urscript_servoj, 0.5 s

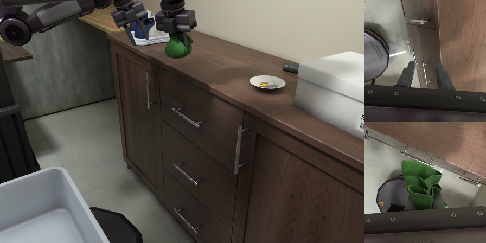R joints 92 42 -107 122 -73 -19 148, 408 -141 973, 21 0 -98, 34 -94 7, 18. L joints -3 11 -29 122 41 -96 60, 433 113 959, 32 -12 -94, 88 -34 34, 40. Torso joints 825. Base. Camera -226 -862 1256, 58 66 -48, 75 -66 0
servoj([1.6021, 0.7406, -1.8755, 2.1289, -1.2727, -0.3347, 2.5757]) # right
rq_move(213) # right
servoj([-0.0569, 0.1843, -0.5113, 2.1363, 0.7213, -1.6749, 1.0437]) # left
rq_move(163) # left
set_torso([0.825])
set_base([0.000, 0.000, 0.0000])

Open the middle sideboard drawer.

servoj([1.6000, 0.7384, -1.8748, 2.1247, -1.2736, -0.3338, 2.5831]) # right
rq_move(233) # right
servoj([-0.0561, 0.1825, -0.5099, 2.1339, 0.7209, -1.6748, 1.0422]) # left
set_base([-0.019, 0.000, -0.0286])
